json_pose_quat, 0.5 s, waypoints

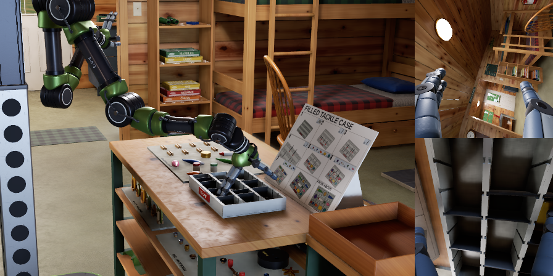R 559 -594 31, 13 2 -99, -98 -13 -13, 126, tips 0 -104 126, 12 102 130, -12 102 130. L 410 586 433, 64 71 29, 19 22 -96, 126, tips 0 75 145, 12 -74 147, -12 -74 147. Base. Camera -250 -2331 718, 35 90 -26, 93 -36 1
{"right": {"position": [0.559, -0.594, 0.031], "rotation": [0.049, -0.752, 0.656, -0.043], "gripper": 0.126, "thumb": [0.000, -0.104, 0.126], "index": [0.012, 0.102, 0.130], "middle": [-0.012, 0.102, 0.130]}, "left": {"position": [0.410, 0.586, 0.433], "rotation": [0.751, -0.555, 0.214, -0.288], "gripper": 0.126, "thumb": [0.000, 0.075, 0.145], "index": [0.012, -0.074, 0.147], "middle": [-0.012, -0.074, 0.147]}, "base": [0.000, 0.000, 0.000]}

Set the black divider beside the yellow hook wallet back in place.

{"right": {"position": [0.559, -0.595, 0.078], "rotation": [0.052, -0.753, 0.655, -0.046], "thumb": [0.000, -0.104, 0.127], "index": [0.012, 0.101, 0.129], "middle": [-0.012, 0.102, 0.129]}, "left": {"rotation": [0.750, -0.555, 0.214, -0.288]}}
